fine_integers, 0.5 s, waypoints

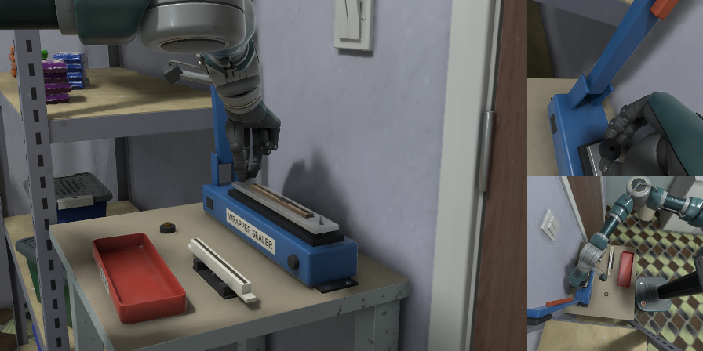R 634 29 96, -1 0 -100, 77 64 -1, 17, tips 15 31 124, 24 64 125, 5 63 125, -10 41 58, -21 40 52. Base. Camera 117 -815 350, 53 81 -26, 84 -55 -1
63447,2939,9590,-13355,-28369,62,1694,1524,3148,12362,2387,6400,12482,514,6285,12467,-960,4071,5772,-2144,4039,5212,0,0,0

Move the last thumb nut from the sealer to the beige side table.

62668,3407,11561,-13474,-28368,6,262,1760,5038,11687,2261,5474,12210,528,5393,12075,-1056,4333,5556,-2167,4209,5048,-21,18,-4
